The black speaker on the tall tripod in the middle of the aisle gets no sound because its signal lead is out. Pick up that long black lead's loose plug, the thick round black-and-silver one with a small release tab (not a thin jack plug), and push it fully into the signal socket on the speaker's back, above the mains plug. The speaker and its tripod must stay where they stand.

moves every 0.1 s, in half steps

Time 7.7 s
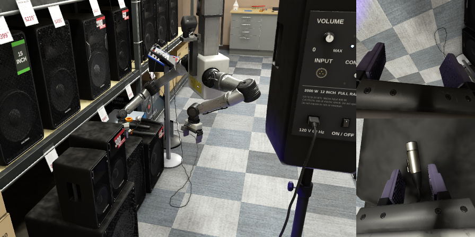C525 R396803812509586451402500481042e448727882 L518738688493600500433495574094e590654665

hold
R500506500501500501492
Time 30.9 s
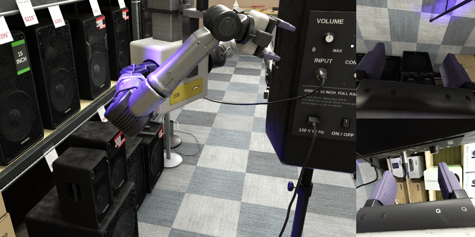C525 R564548466591531526534406494070e464591453 L613668626503600494466495406094e600584700

hold
hold
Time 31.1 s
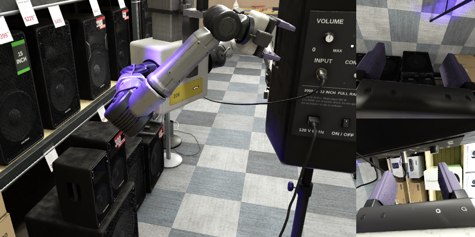C525 R564548466591531526534406494070e464591453 L613668626503600494466495406094e600584700

done
